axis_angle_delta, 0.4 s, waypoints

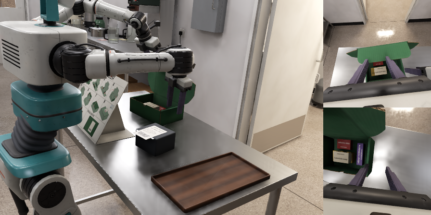R 573 -144 99, 10 17 -98, -3 -98 -17, 62. L 621 42 249, 52 0 -86, 0 -100 0, 62. Base. Camera -368 -1053 573, 65 68 -34, 74 -67 7

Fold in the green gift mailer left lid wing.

right position: 3.7 -5.0 5.0; rotation: 0.13 -0.21 -0.97 23.9
left position: 3.0 6.9 4.5; rotation: -0.46 0.08 0.89 20.9
base: 0.0 0.0 0.0
